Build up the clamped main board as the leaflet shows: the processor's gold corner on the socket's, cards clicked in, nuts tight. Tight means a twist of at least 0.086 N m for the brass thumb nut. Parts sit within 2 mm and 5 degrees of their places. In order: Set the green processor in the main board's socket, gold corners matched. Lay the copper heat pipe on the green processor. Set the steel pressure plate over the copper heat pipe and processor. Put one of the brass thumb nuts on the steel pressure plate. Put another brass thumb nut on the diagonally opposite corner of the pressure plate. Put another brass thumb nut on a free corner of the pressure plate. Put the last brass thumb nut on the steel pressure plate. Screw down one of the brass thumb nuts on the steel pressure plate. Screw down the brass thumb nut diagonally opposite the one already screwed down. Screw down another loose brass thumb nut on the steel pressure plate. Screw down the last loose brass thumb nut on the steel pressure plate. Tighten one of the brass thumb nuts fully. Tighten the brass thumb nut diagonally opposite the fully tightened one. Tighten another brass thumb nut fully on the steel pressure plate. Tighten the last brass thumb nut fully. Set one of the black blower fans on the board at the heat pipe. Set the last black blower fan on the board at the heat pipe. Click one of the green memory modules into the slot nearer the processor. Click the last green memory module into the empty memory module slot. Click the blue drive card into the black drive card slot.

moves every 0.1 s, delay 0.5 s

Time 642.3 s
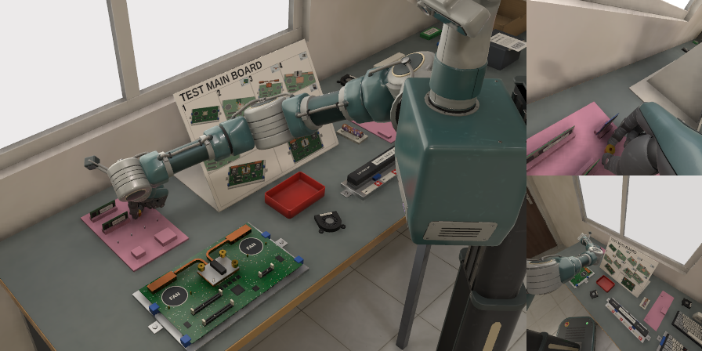C538 R422741524474596508538503593002t515533625i516558626m506544570r490541562l479540556e502680526

R502482499t502512497m500500497l500501498e497492505
R504479496501497500500m500500497r500501498e500491509
R507479492502492500500
R514480484503483500500
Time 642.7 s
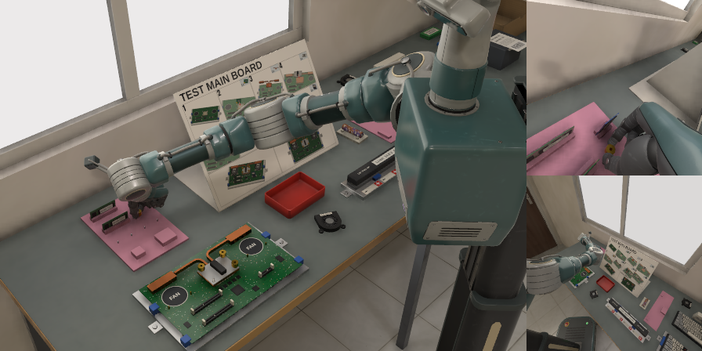C538 R422740524474596508538503593002t514534624i516558626m506544567r490541559l479540554e502680526

R520483477504474500500
R526487471506468500500
R528490467508466502500e517496526
R529493465509465503500e516495523
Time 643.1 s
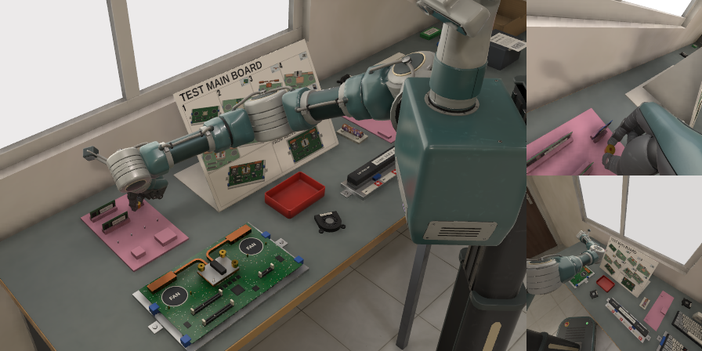C538 R422733523474596508535502594003t515534625i516558626m506544563r490542556l478541551e502677529

R530494465510465504500e515495521
R530496465510465504500e514495518
R529497465510465503500e512494516
R528497466508466500500e510492514
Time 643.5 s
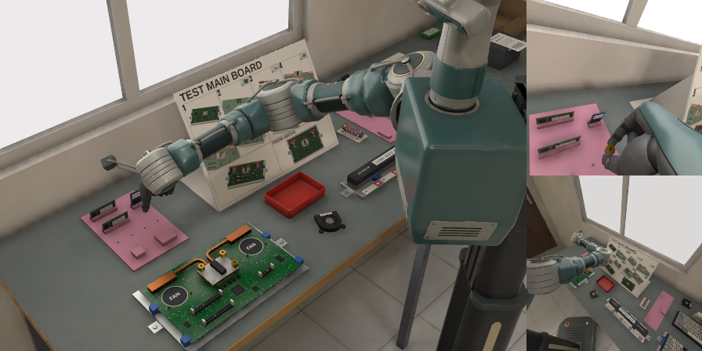C538 R431727513472596504497495600003t515534625i516558626m506544563r490542556l478541551e508677539

R527498467506466496500e508489514
R525498468504466492500e507486514
R525500469502466489500e507485513
R524500470500466488500e508484514
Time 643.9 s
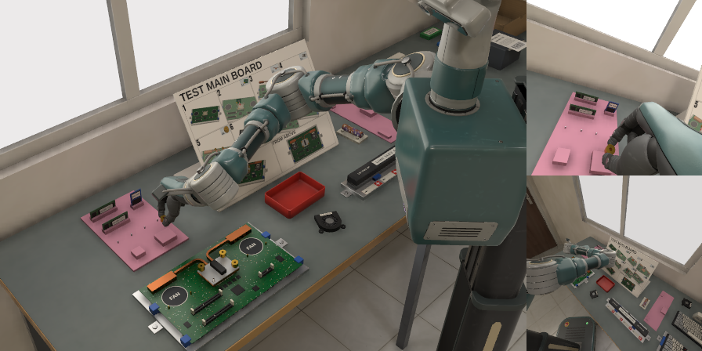C538 R443724499465594502450479584003t515534625i516558626m506544563r490542556l478541551e514675548

R524501470498466488500t503513496m500501500r499501500l500501500e508485513
R522502470495467489500e507485512
R521504472493468490500e506486509
R518506477493473491500
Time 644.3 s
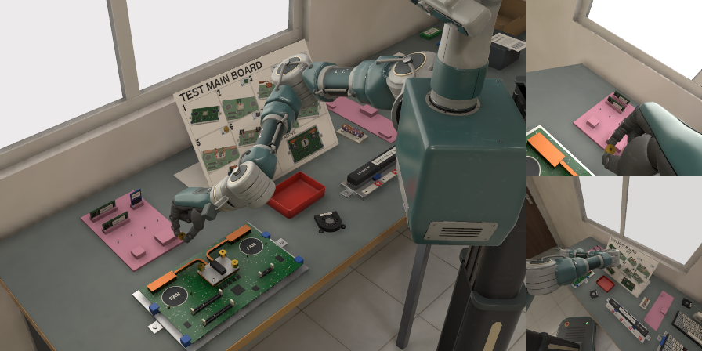C538 R454724485473596494415479548003t515534625i516558626m506544563r490542556l478541551e517671553

R513508482493480493500
R508509489495488496500
R503507495498495498500
R501504498
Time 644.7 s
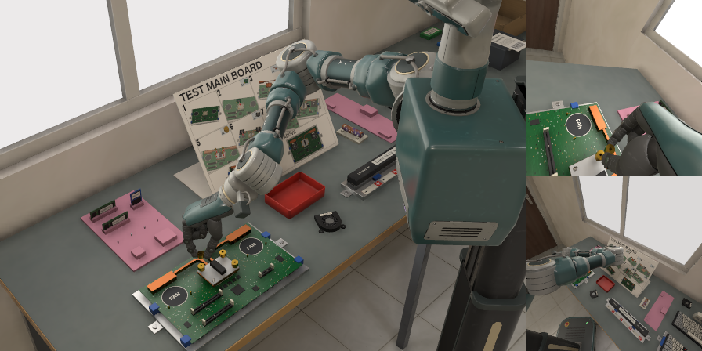C538 R465726473495598483400495503003t516534625i516558626m506545563r490543556l478542551e520665558

hold
R501500499
hold
R501500500499500501500
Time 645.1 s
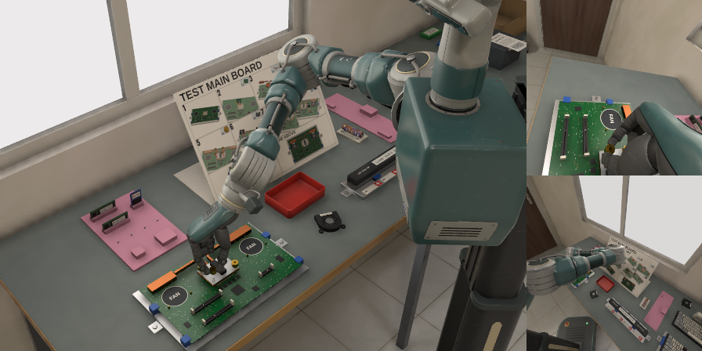C538 R470729467508597477403503477003t516534625i516558626m506545563r489543556l478542551e521662560

R502501500498500504500
R503503500497500507500
R502505500497501508500
R502507499498501507500
R502507499500505504500
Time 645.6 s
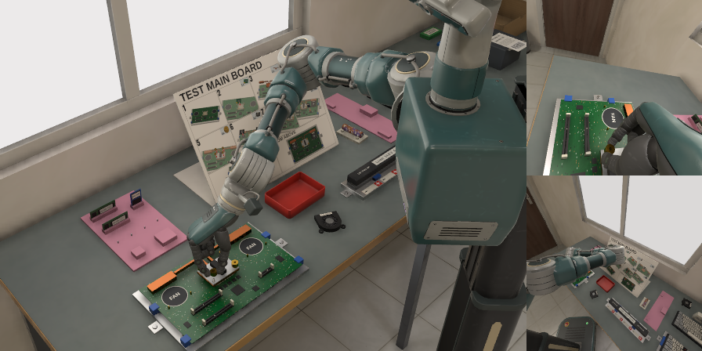C538 R470730466509597477403503477003t516534625i516558626m506545563r489543556l478542551e521663559

R502505498501510501500
R502503498502521499500e494516488
R502501498503531499500t501512496
R503500497502538500500
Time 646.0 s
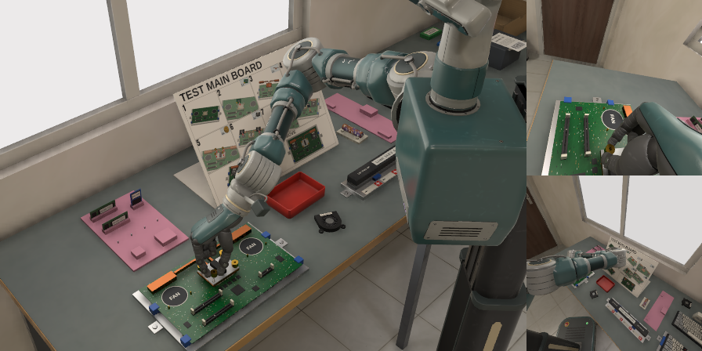C538 R470731467501596473403495477003t516534625i516558626m506545563r489543556l478542551e524665561

R503500497501540500500e484534465
R503500498500541501500
R503499498500539501500
R503500498499531502500
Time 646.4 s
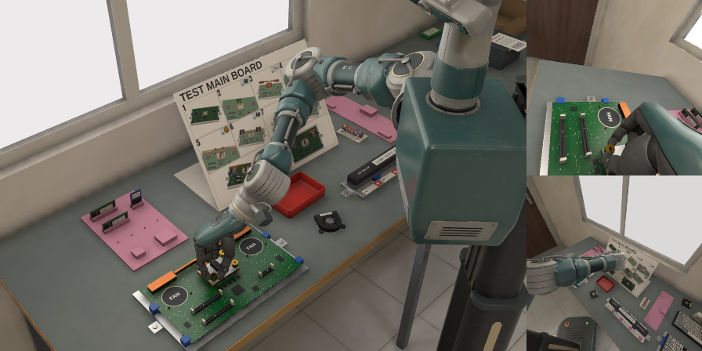C538 R470734466494596474401492493003t516534625i516558626m506545563r489543556l478542551e525671559

R502500498499521502500e495514478
R502500499500511501500
hold
hold
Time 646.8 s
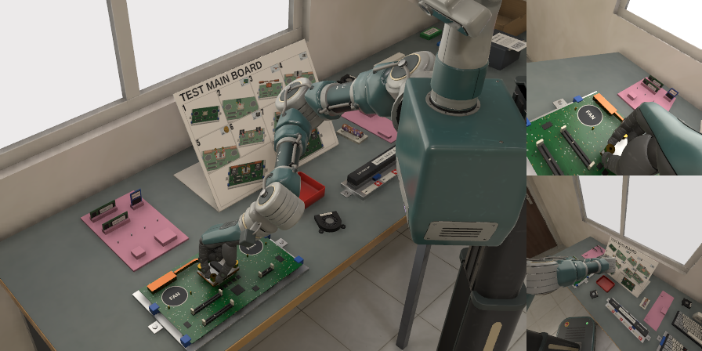C538 R470733466481596481412492546003t516534624i516559626m506545563r489543556l478542551e519685545

hold
hold
R500500499
hold
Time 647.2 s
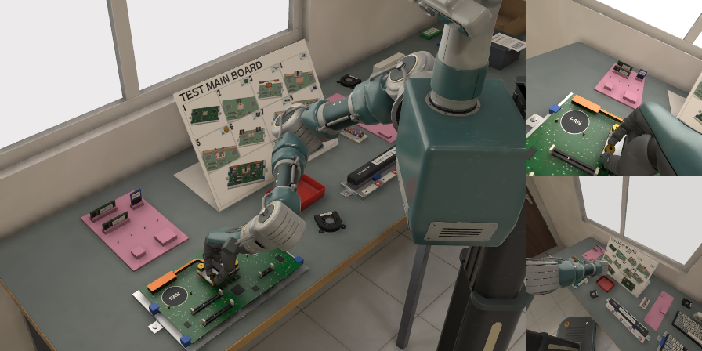C538 R471733465473596487432491572003t516534624i516559626m506545563r489543556l478542551e517692535

Rt500511497i502486496
R501500499
hold
hold
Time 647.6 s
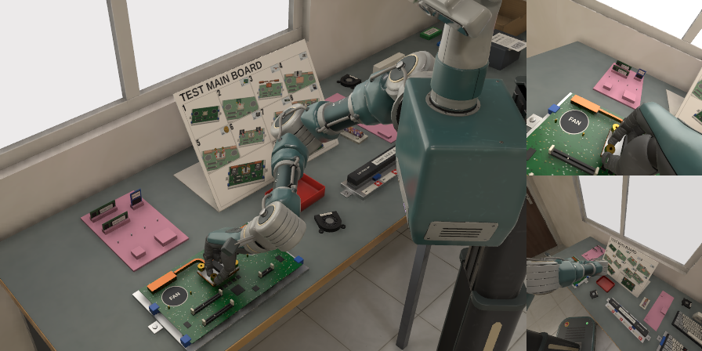C538 R471733465474596487432491573003t516534624i516559626m506545563r489543556l478542551e517692535

Rt501509498i502490497
Rt500503499i500497499
Rt500499500i500501500
Rt500498500
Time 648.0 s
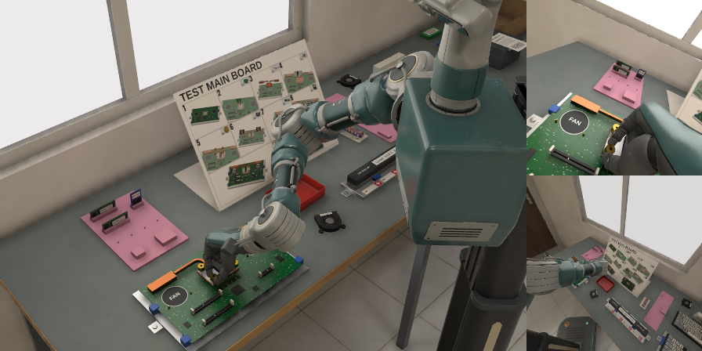C538 R471733465474596487432491573003t515534624i516558626m506545563r489543556l478542551e517692535

Rt500498500i500501500
Rt500498500i500502500
Rt500495500i499506499m500499502r500499501l500499501
Rt500497500i499505499m500501504r500500503l500500503
Rt500499500i499502499m500500505r500499504l500499504
Rm500497505r501497505l501498506
Rm500498506r500498506l501498504
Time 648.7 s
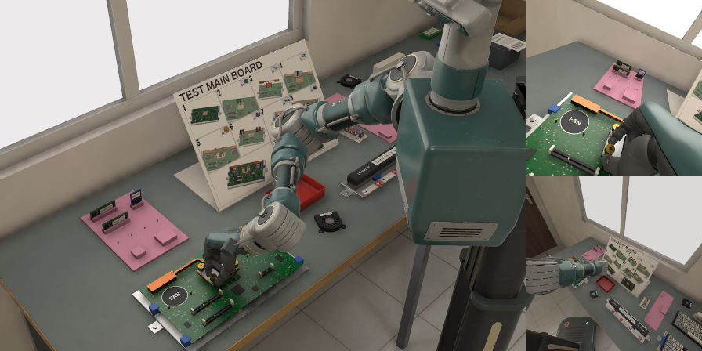C538 R471733465474596487432491572006t515532625i516561627m506545563r489543556l478542551e517692535

R501497499m500501504l501500502
R501493499i500499500m500501504r500501503l500500502
R501486499r500500502
R501482499i500499500
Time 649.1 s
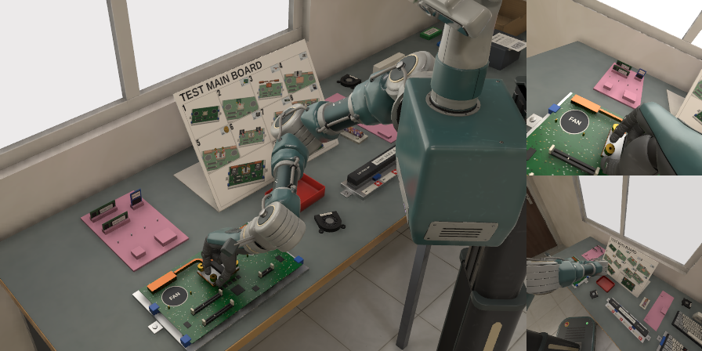C538 R471733465474596487432491572011t515529625i515566626m506545567r490542560l478541555e517692535

R501483499m500500501l501499501
R500486499
R500492499
R501497499
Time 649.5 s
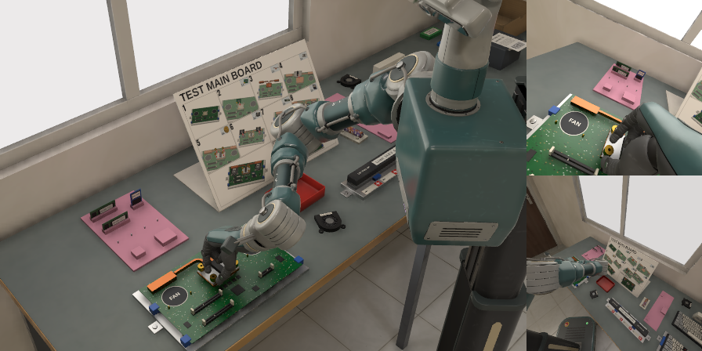C538 R471732465474596487432491573010t515529625i515565626m507544573r490541565l478540559e517692535

hold
hold
B497498495
B487491482
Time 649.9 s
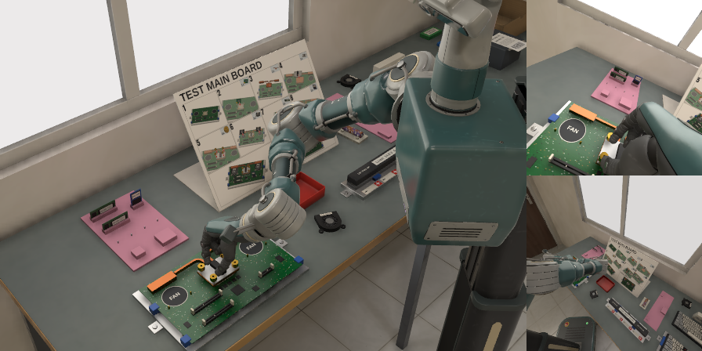C538 R471725465474596487432491573010t515529625i515564626m507544574r490540566l479539560e515690535

B473483463
B460475447
B453472438
B453471438
B459475445
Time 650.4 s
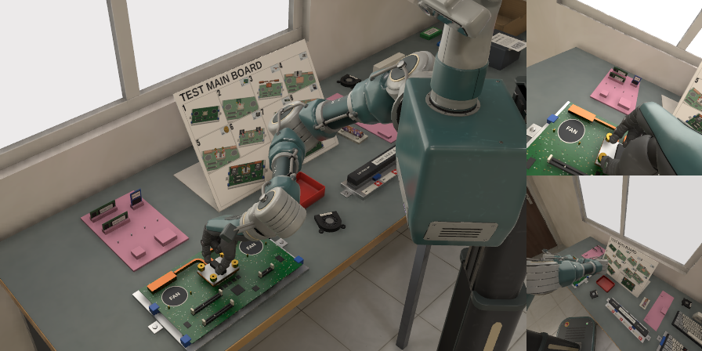C538 R471725467474596488432491573010t515529625i515564626m507544574r490540566l479539560e516690535

B470482459
B484491478
hold
hold
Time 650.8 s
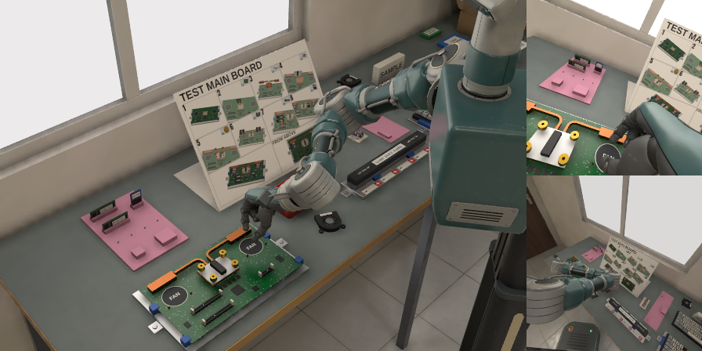C538 R493725493472596492444491583010t515529625i515564626m507544574r490540566l479539560e542690552

hold
hold
hold
hold
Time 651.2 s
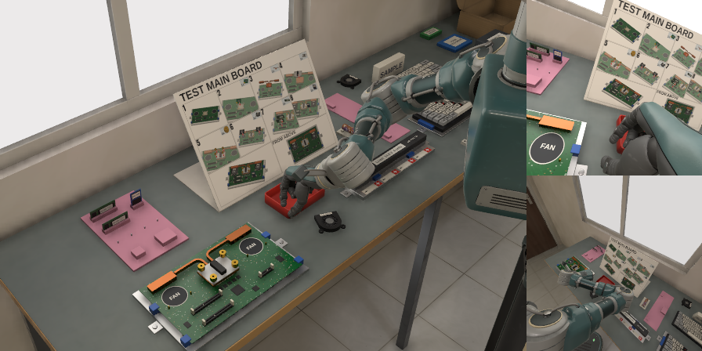C538 R510725508471596495453491588010t515529625i515564626m507544574r490540566l479539560e569690563

hold
hold
hold
hold
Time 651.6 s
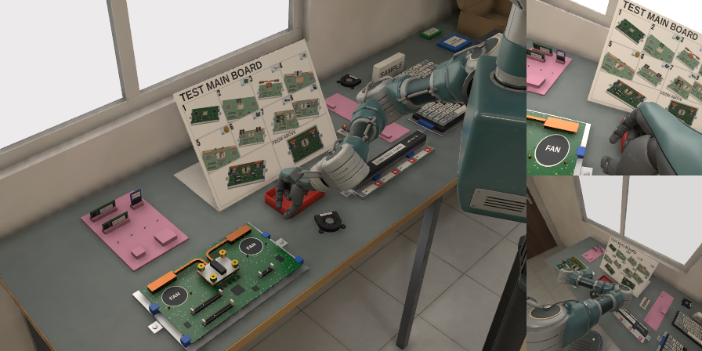C538 R507725507471596495453491588010t515529625i515564626m507544574r490540566l479539560e568690563

Rt500499500i500503500m500500501
Rt500489502i500514502m499501514
Rt500474502i502526502m498514535
Rt500465499i505532499m497539546
Rt500470496i505526497m499558535
Ri507516497m502544515
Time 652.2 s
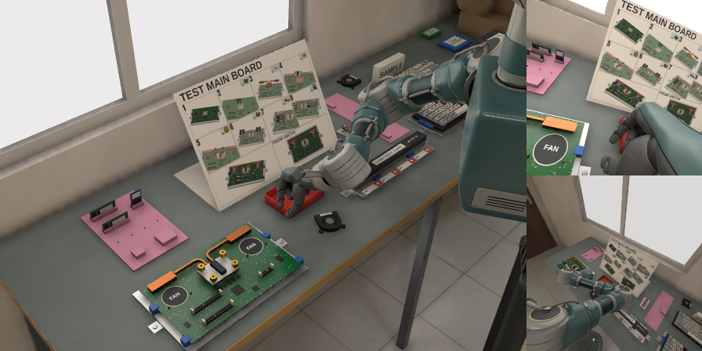C538 R508725508471596495453491588010t515529625i515564626m507544574r490540566l479539560e569690563

Rm503527502
Rm502510499
hold
hold
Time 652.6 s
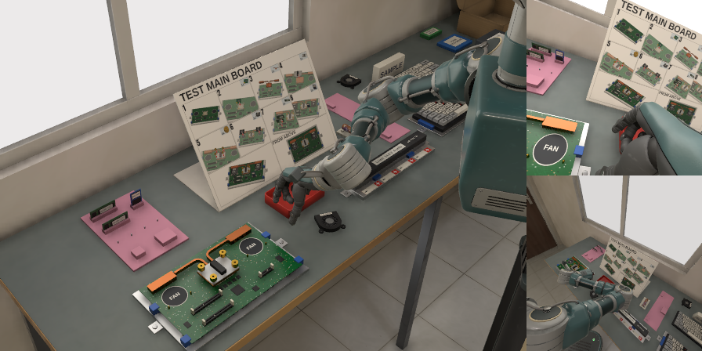C538 R508725508471596495453491588053t515506627i517590628m504557610r490540566l479539560e569690563

hold
hold
hold
hold
